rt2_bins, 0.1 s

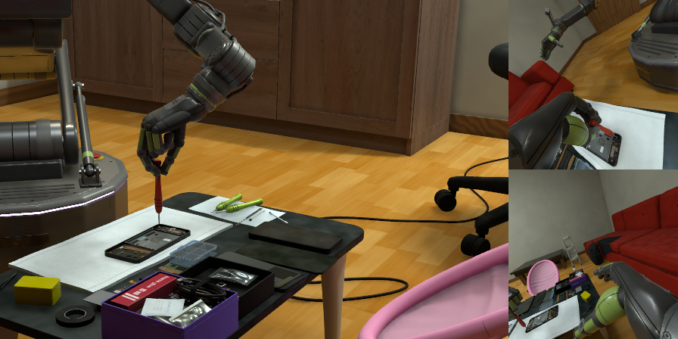R 580 -169 519, 6 86 -50, 97 6 22, 96, tips 15 -12 123, 21 106 124, 4 106 125, -13 107 122, -28 104 102. L 519 264 393, -1 -10 -99, 2 99 -10, 0, tips 13 -40 124, 24 -56 126, 6 -54 126, -11 -43 56, -22 -42 51. Camera 1878 70 796, -93 25 -28, 25 97 2

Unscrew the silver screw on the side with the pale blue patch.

0 128 128 128 128 128 128 0 128 128 128 128 128 128 128 128 128 128 128 128 128 128 128 128 128 128 128 129 133 255 128 128 128 128 128 128 128 128 128 128 128 128 128 128 128
